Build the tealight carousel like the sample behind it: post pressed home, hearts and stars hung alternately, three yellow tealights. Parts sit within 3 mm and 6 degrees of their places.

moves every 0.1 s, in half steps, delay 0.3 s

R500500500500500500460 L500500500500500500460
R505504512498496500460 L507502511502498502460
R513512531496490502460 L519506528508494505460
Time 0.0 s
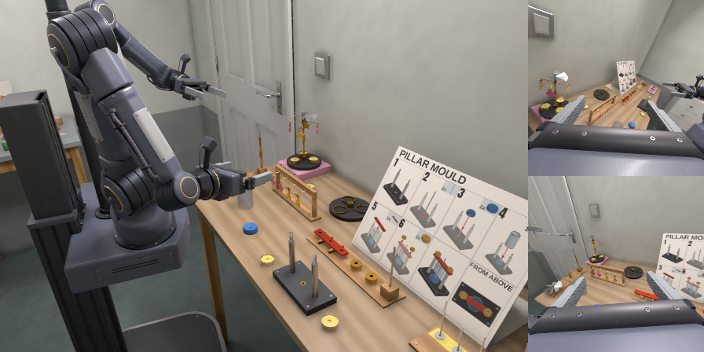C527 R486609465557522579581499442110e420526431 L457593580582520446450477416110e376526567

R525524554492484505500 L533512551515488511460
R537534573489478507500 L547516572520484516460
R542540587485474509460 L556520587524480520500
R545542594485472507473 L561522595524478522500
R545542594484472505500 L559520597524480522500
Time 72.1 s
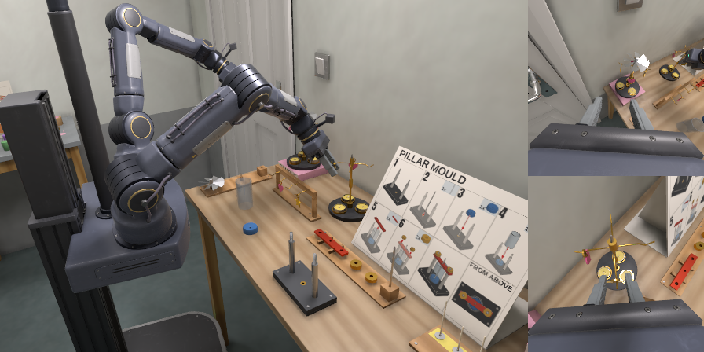C527 R551645528553582479464500407032e488563477 L486604627574566489485500401050e391531585

R509498509500536498500
R509498509500536498500
R507500507502530500500
R504500504502520500500
R502498498500510500500
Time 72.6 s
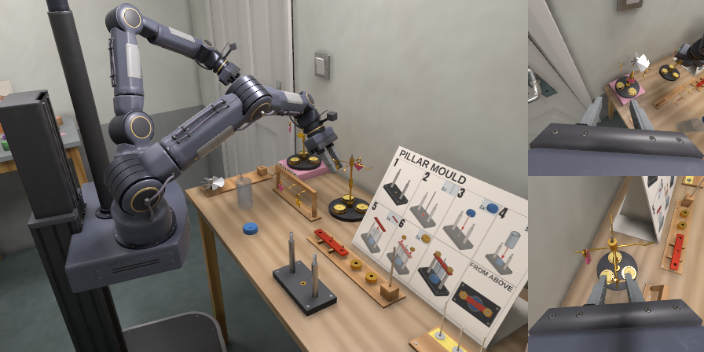C527 R553645531544582463435500424032e488573489 L486604627574566489485500401050e391531585

hold
R498498498
hold
R498498498500500500514
hold
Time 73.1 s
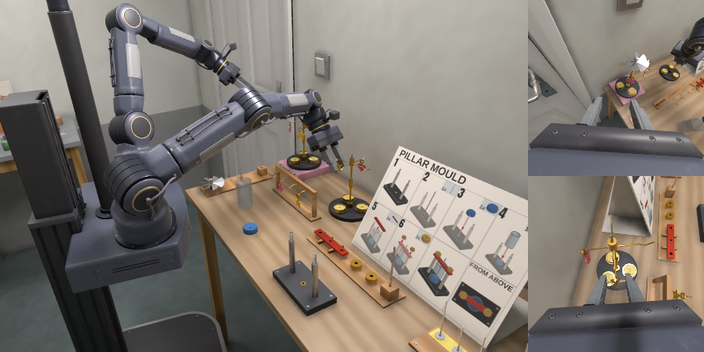C527 R554645533537582456424500435032e487581496 L486604627574566489485500401050e391531585

hold
hold
R498498500
R487492511
R472486525502498500500
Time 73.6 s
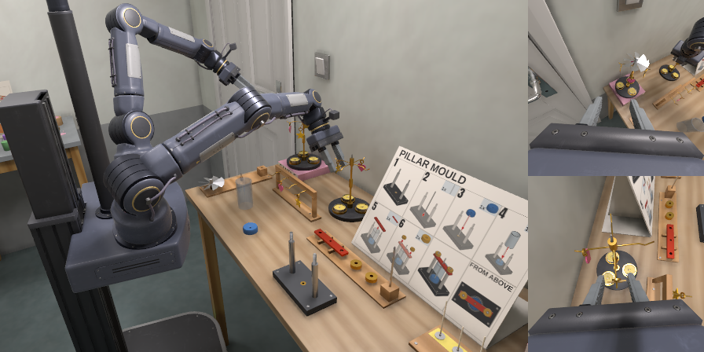C527 R554645533537582456424500435046e487581496 L486604627574566489485500401050e391531585

R455484532502490500500
R444486529502480500500
R443492517502472500500
R450500500500466502500
R451506494500462504500
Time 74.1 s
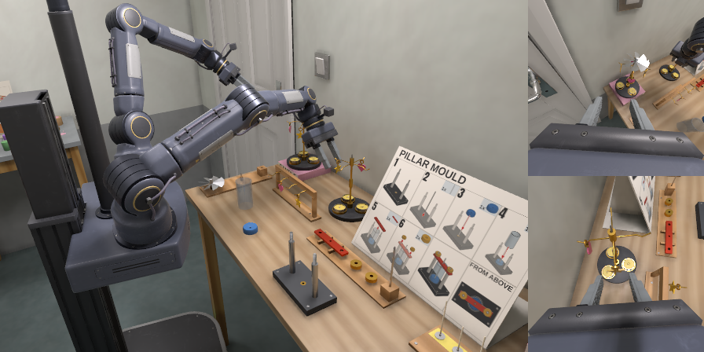C527 R549643538538582458426500433046e485578497 L486604627574566489485500401050e391531585

R453506494502464504500
R451506494502464502500
R451506494502464502500
R451506494500464504500
R453506494500464504500
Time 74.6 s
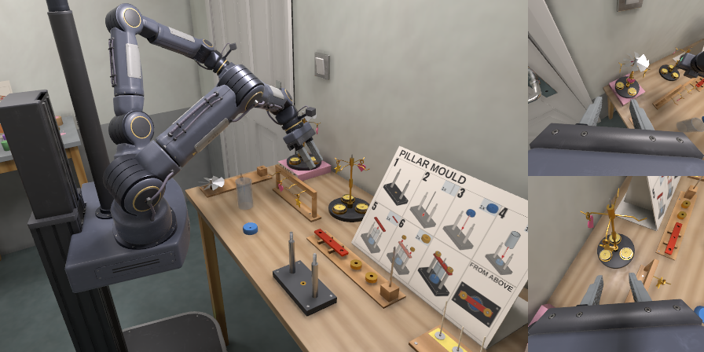C527 R536643540548583472449500414046e483564488 L487604627574566489485500401050e391531585

R449506494500462504500
R449506496500462502500
R451506496500464502500
R449508494500464502500
R449506494500464504500
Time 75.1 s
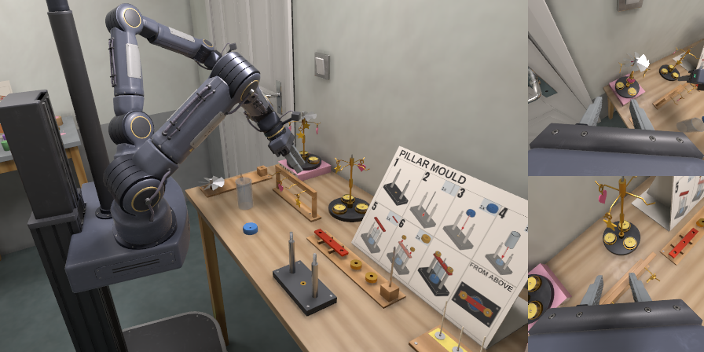C527 R523645539553584490481500402046e481555479 L486604627574566489485500401050e391531585

R449506494500464504500
R451510494500464502500
R453518496500462502500
R464532497500464502500
R474548498498468504500
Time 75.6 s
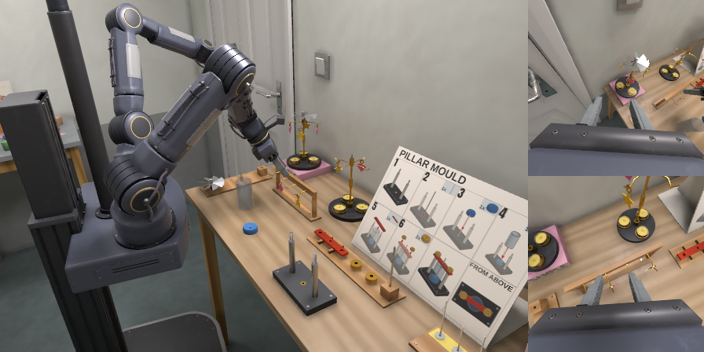C527 R510647539552585507514500401046e479550471 L486604627574566489485500401050e391531585

R484552497498476502500
R492542499500484502500
R496522498500492500500
hold
R498500498
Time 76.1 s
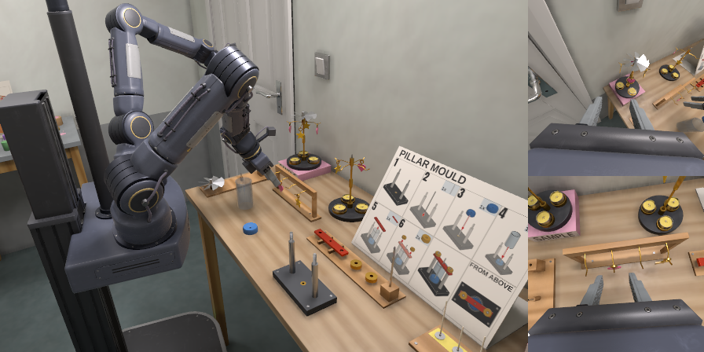C527 R502657538546586521542500409046e481552470 L487604627574566489485500401050e391531585

hold
R502502500
R515510507
R527522514
R531524515
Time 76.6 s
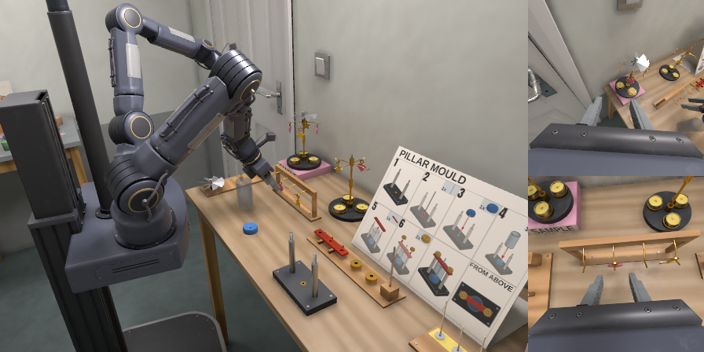C527 R501660539545586523546500411046e483554470 L486604627574566489485500401050e391531585

R529518513
R517508507
hold
R500496498502500500500
R498496498502500502481
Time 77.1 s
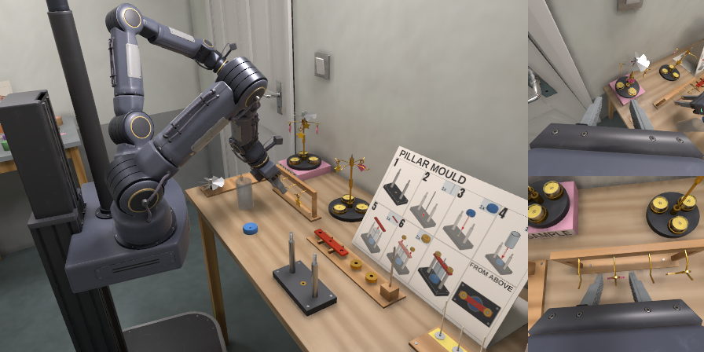C527 R508665542545587522545500411046e486559473 L487604627574566489485500401050e391531585

R498498498
R498498498500500500500
hold
hold
R500500498500500500497
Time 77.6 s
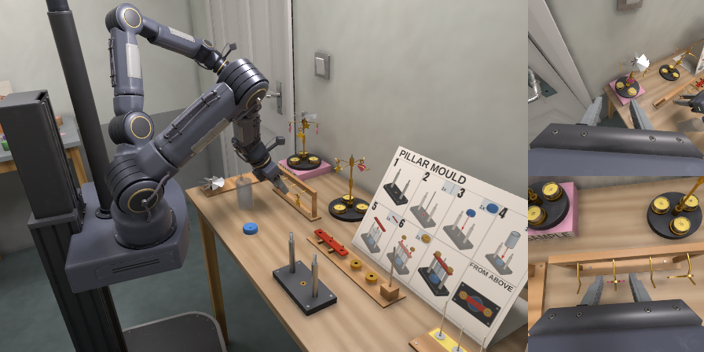C527 R508665542544587523545501411041e486559473 L486604627574566489485500401050e391531585

R500498498
R496496496
R493492495e501498492
R485486491e499494490
R481482488
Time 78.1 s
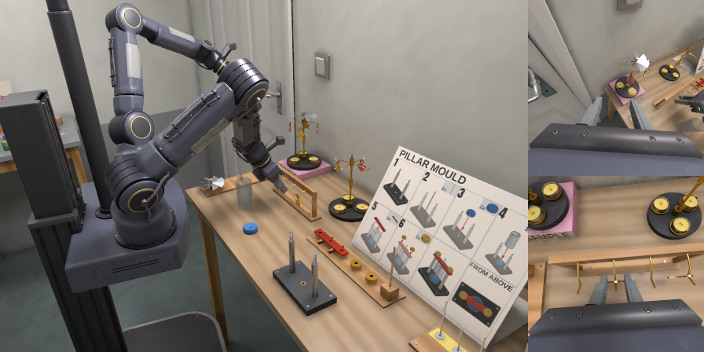C527 R508665542544587523545500411029e486559473 L486604627574566489485500401050e391531585

R477480486
R476480484
R474476476
R475470462500498500500
R499460446500496500500
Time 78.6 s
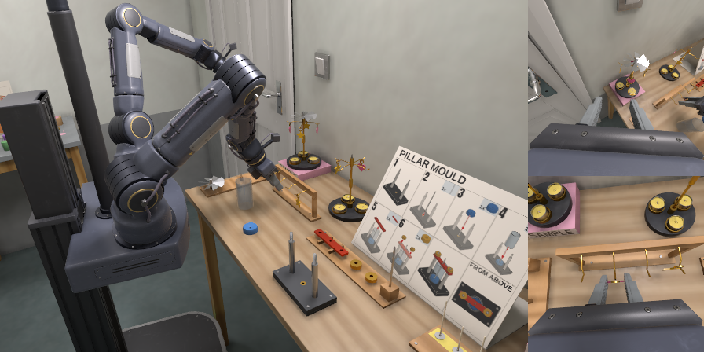C527 R504661540544587523545500411029e485556471 L486604627574566489485500401050e391531585

R532456435500492500500
R562458434500492500500
R579464441500492500500
R588466446500490500500
R588468450500490500500
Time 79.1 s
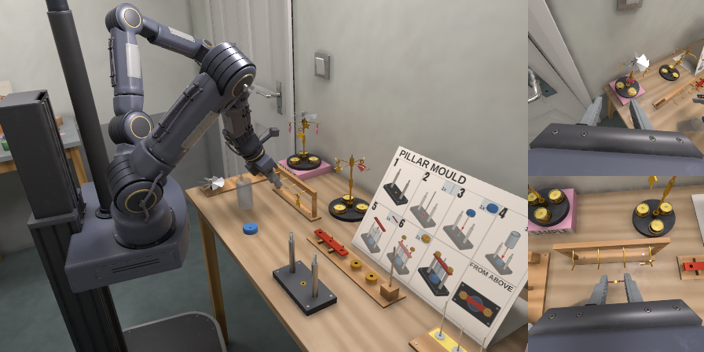C527 R505652528544587525549500413029e480548459 L486603627574566489485500401050e391531585

R594468453500488500500
R595472461500486500500
R596476471500484500500
R587480482500484498500
R569486490500486498500
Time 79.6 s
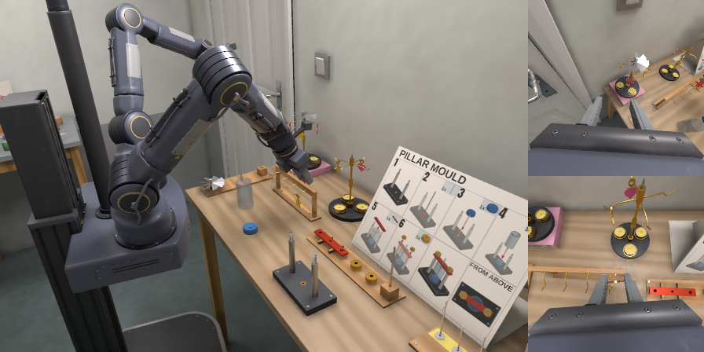C527 R529644515541587529557501418029e478547441 L486603627574566489485500401050e391531585

R548490494500490498500
R524494498
hold
hold
hold
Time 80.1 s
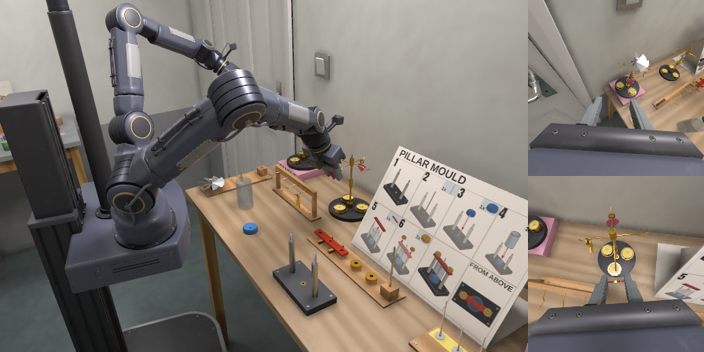C527 R547640511538587533565500424029e484556433 L487603627574566489485500401050e391531585

R507504505
R513510513
R515514515
R513512511
R511510509
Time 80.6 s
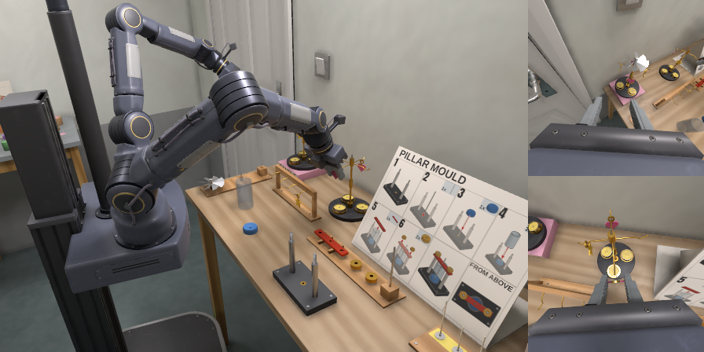C527 R549640512538586533565500424029e485557434 L486603627574566489485500401050e391531585

R509512509
R507512505
R502510504
R498504502500508500500
R494500505500516500500
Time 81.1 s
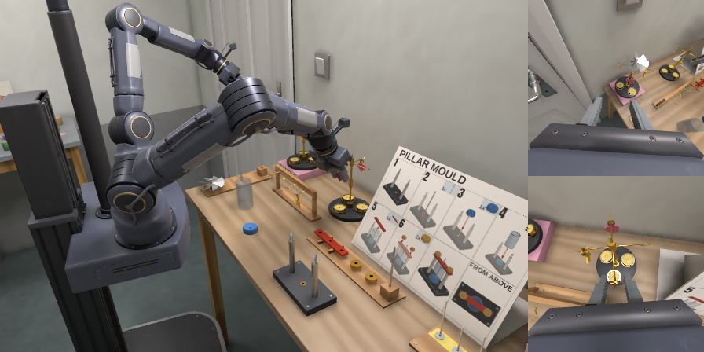C527 R552644516538587533565500424029e489561437 L487603627574566489485500401050e391531585

R493498507500528500500
R491498511500536500500
R489498513500540500500
R491498513500540500500
R493498513500540500500
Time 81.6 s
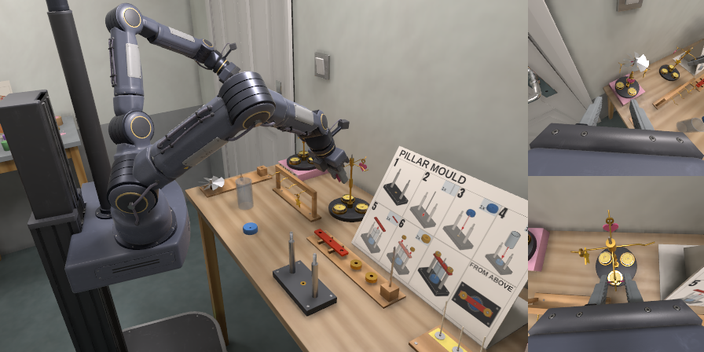C527 R552645517542587527554500416029e489559442 L487603627574566489485500401050e391531585

R495498512500540500500
R495498514500540500500
R495498514500540498500
R495498514500538498500
R497498514500538500500
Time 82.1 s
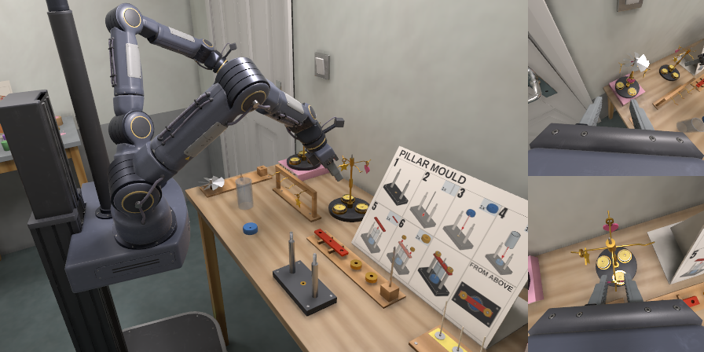C527 R550645521548587510520500402029e486555455 L487604627574566489485500401050e391531585

R499498514500540500500
R501498514500540500500
R503498512500538500500
R503498514500538500500
R503498514500540500500
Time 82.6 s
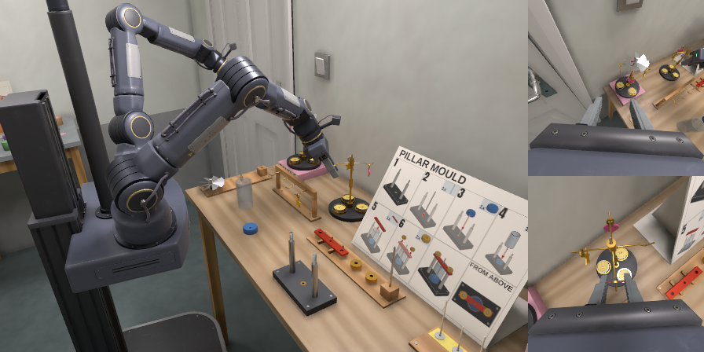C527 R550645526549587492485500401029e486557469 L487604627574566489485500401050e391531585

R503500512500540500500
R505500512500540500500
R507498511500540500500
R509498511500538498500
R509498509500536498500
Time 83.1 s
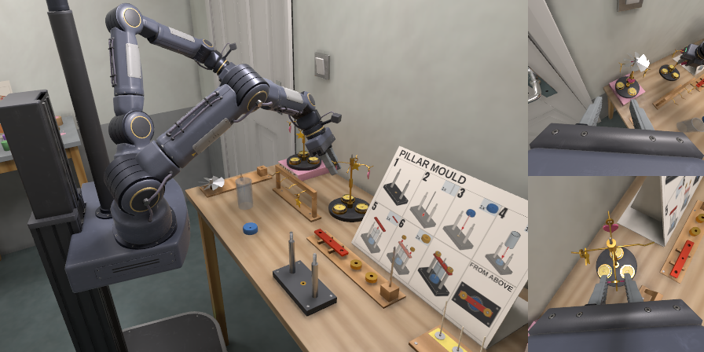C527 R551645529543587475451500413029e486564481 L486604627574566489485500401050e391531585

R507498505500530500500
R504498504500522500500
R502498500500512500500
hold
hold
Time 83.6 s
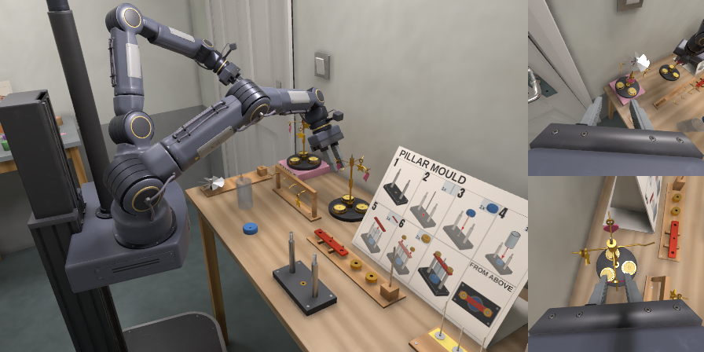C527 R553645532533587463426500433029e487575493 L486604627574566489485500401050e391531585

hold
hold
hold
R500498496
hold
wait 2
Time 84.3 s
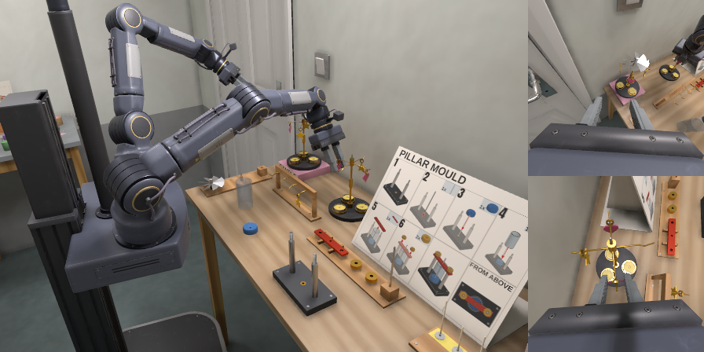C527 R554645532532587462424500435029e487578495 L486604627574566489485500401050e391531585

R500498498500500500517
hold
hold
hold
hold
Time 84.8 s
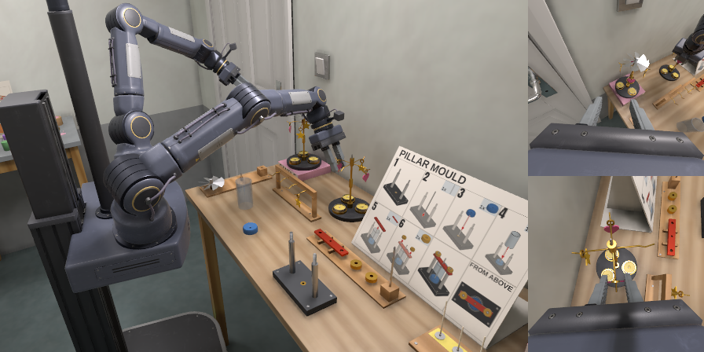C527 R554645532532587462424500435029e487578495 L486604627574566489485500401050e391531585

hold
R490496505
R478488518
R462482523500494498500
R451480518498484496500
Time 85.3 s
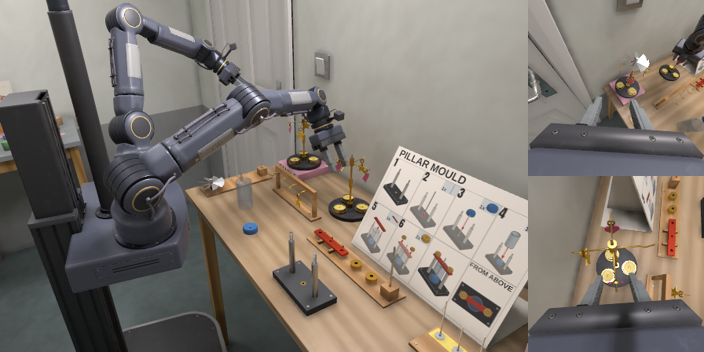C527 R554645532532587462424500435046e487578495 L486604627574566489485500401050e391531585

R450484502497474494500
R456494484495466494500
R463500469495464494500
R465502465495464494500
R463500465495464494500
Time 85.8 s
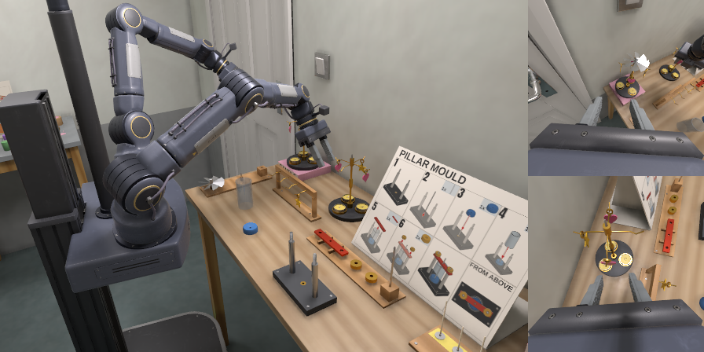C527 R544642536540585465433501426046e483569494 L486604627574566489485500401050e391531585

R463502467495464494500
R463502467497464492500
R463504467497464492500
R463506469497464492500
R465510471497464492500
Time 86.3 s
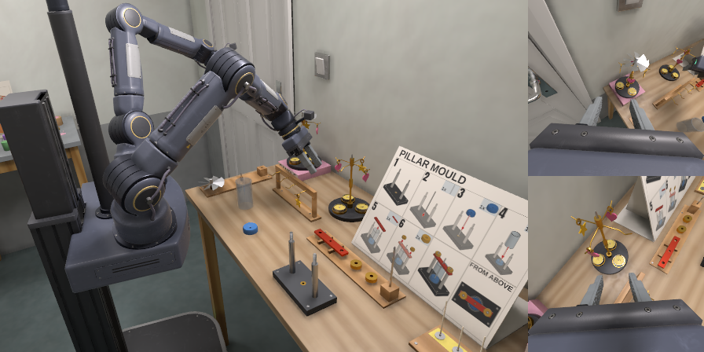C527 R535642529554581477461500408046e479554481 L486604627574566489485500401050e391531585

R467514473499464492500
R470518475499464494500
R470524477499464494500
R472528478501464492500
R472534480501464492500
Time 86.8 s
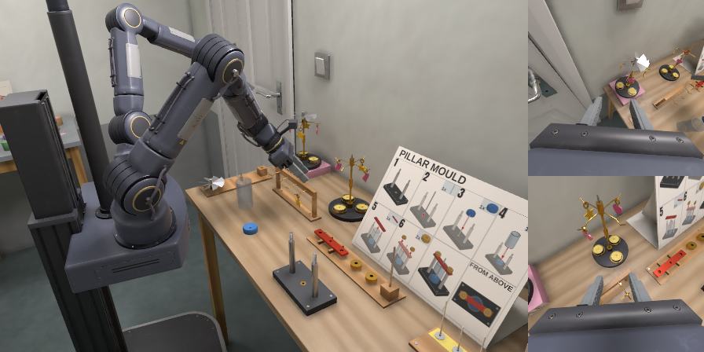C527 R526645522565576496494500400046e473545472 L486604627574566489485500401050e391531585

R474536482501462492500
R475538484501464492500
R475536484503466494500
R479530488503470494500
R483522491502478496500
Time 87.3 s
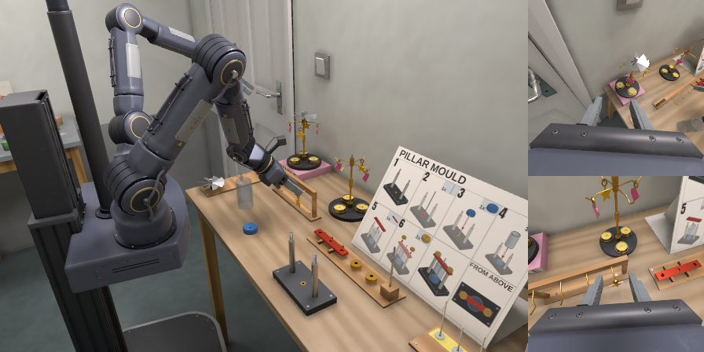C527 R519654517568571519527500404046e474544466 L486604627574566489485500401050e391531585

R488512495502486498500
hold
hold
hold
hold
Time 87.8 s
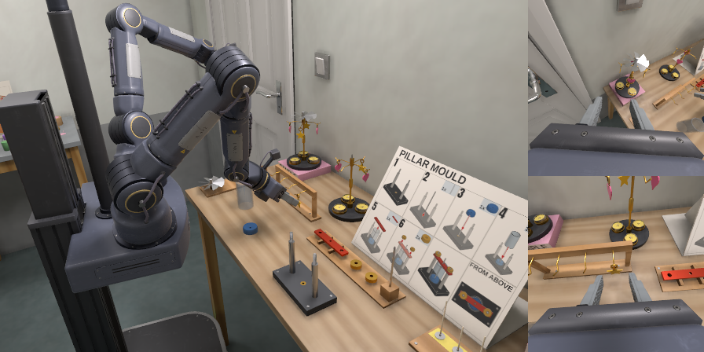C527 R514660515565568533545500411046e481550460 L487604627574566489485500401050e391531585

R515512507500500498500
R527522516
R532524517
R527516514
R515508507
hold
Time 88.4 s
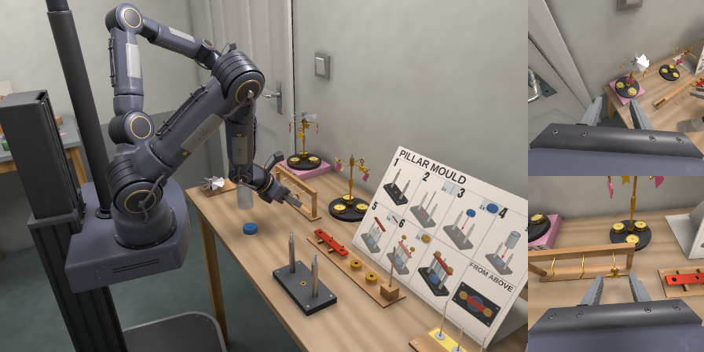C527 R518663517565568533546500411046e484553461 L487604627574566489485500401050e391531585

hold
R500498498500500500484
hold
hold
hold
hold
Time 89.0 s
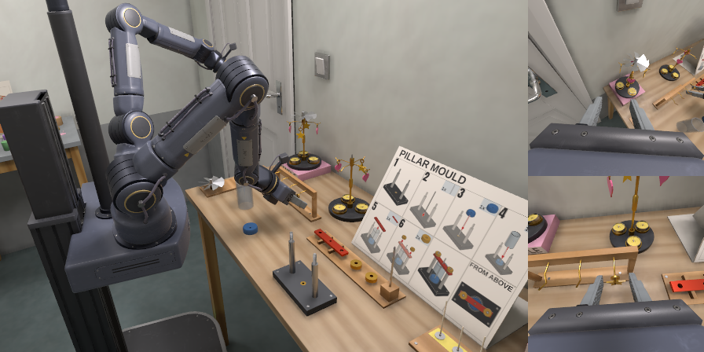C527 R521665518565568533545500411046e486556462 L486604627574566489485500401050e391531585

hold
R498498498
R496496496
R492492495500500500497
R485486491
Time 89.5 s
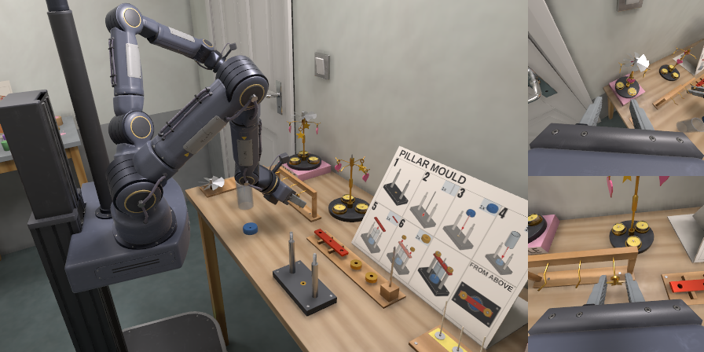C527 R521665518565568533545500411032e486555462 L486604627574566489485500401050e391531585

R481482490
R477482488
R479478488
R483464485500496500500
R495446484500490500500
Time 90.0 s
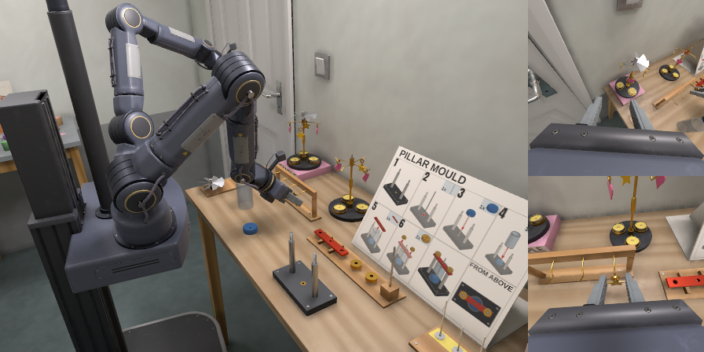C527 R518662517565568533545500411032e484553461 L486604627574566489485500401050e391531585

R523434484500486500500
R553434485500482500500
R583446489500482500500
R598462493500482500500
R600470495500484500500
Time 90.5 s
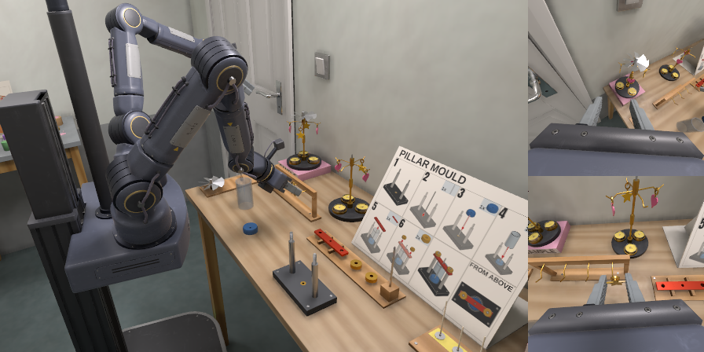C527 R519650514563568538552500415032e476544453 L486603627574566489485500401050e391531585

R594472496500484500500
R568478496500488500500
R550484496502492500500
R524492498
hold
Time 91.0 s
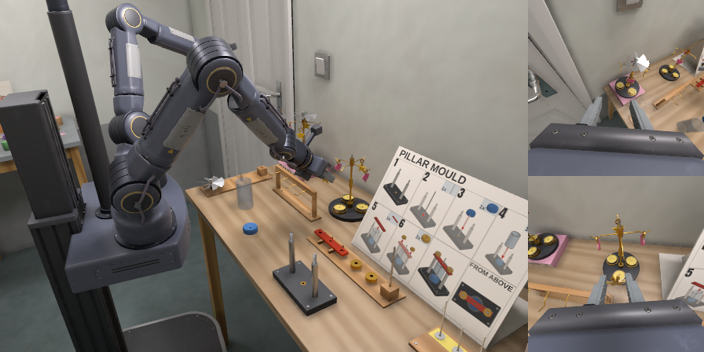C527 R543641512556568547564500424032e474543445 L487604627574566489485500401050e391531585

R498498500500500498500
hold
R500500500
R507504507
R513510513
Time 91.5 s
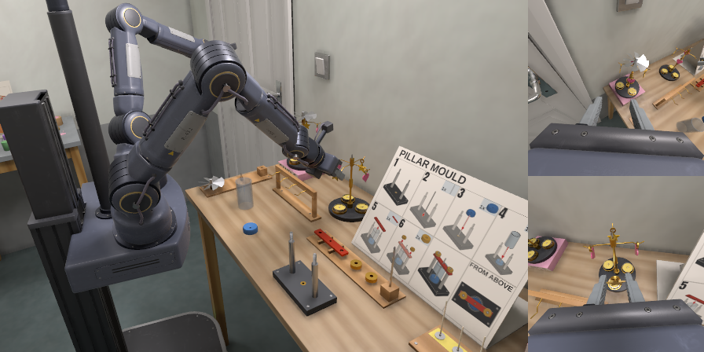C527 R548639512555568549566500425032e476545444 L486603627574566489485500401050e391531585

R515514515500502500500
R513514511
R511510511
R509510509
R507510505
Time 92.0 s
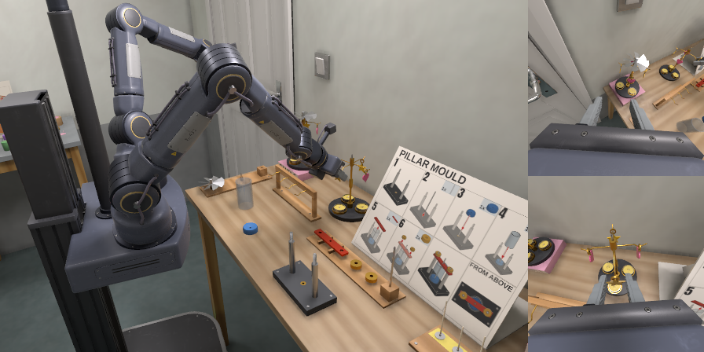C527 R551642514555568548566500425032e478547446 L487604627574566489485500401050e391531585

R504508502500498500500
R502504498500492500500
R504500496500484500500
R507500491500474500500
R509500489500466500500
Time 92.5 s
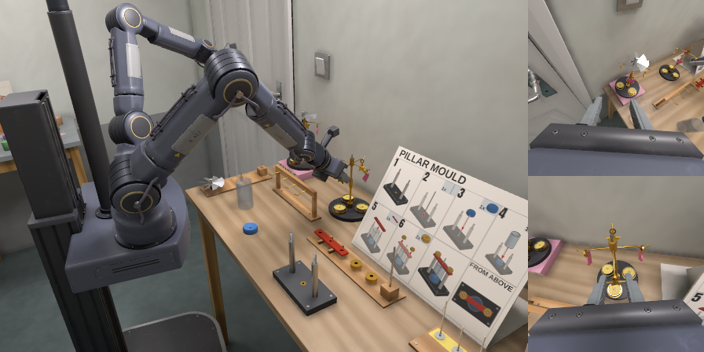C527 R553645516555568549566500425032e481549448 L487604627574566489485500401050e391531585

R511498489500462500500e525544440
R509498491500462500500e523546448
R511498489500462500500e522546458
R509498493502462500500e522544474
R508498495502470500500e519536486
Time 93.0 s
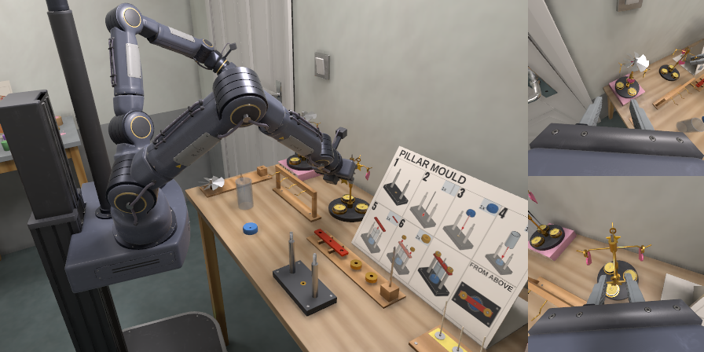C527 R555645515540568561584500446032e486556437 L487603627574566489485500401050e391531585

R506498495500478500500e513528493
hold
R500498500500496500500
hold
hold
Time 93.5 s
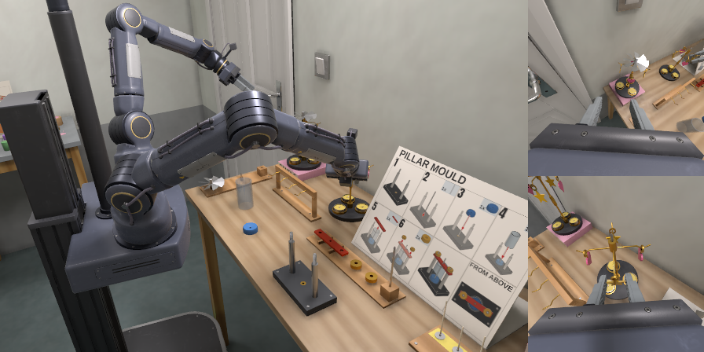C527 R558645513522568569595500470032e490566430 L487604627574566489485500401050e391531585

hold
hold
hold
R496500500
hold
hold
